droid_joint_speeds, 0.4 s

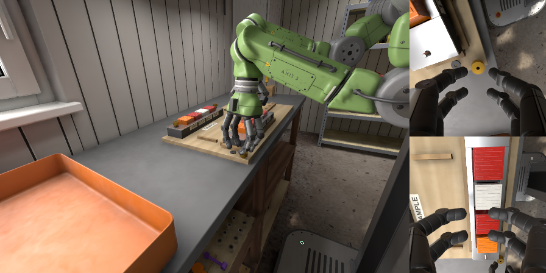R joints -31 -16 51 77 120 148 -29, 406 -5 963, 0 0 -100, -100 1 0, 28, tips 19 -22 131, 18 22 131, -18 22 131, -18 -23 131. L joints -3 -9 -9 131 114 146 101, 343 212 911, 4 11 -99, -93 36 0, 30, tips 18 23 147, 18 -23 147, -18 -23 147, -18 23 147. Torso joints 822. Base. Camera 156 652 1152, 52 -75 -40, -83 -55 -6

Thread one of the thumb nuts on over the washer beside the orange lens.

[0.00, 0.00, 0.00, 0.00, 0.00, 0.00, 0.00, 0.78, 0.000, 0.000, 0.000, 0.000, 0.000, 0.000, 0.000, 0.000, 0.000, 0.000, 0.000, 0.000, 0.01, 0.00, -0.02, -0.03, 0.10, -0.12, 0.09, 0.76, 0.000, 0.000, 0.000, 0.000, 0.000, 0.000, 0.000, 0.000, 0.000, 0.000, 0.000, 0.000, 0.000, 0.000, 0.000, 0.000]
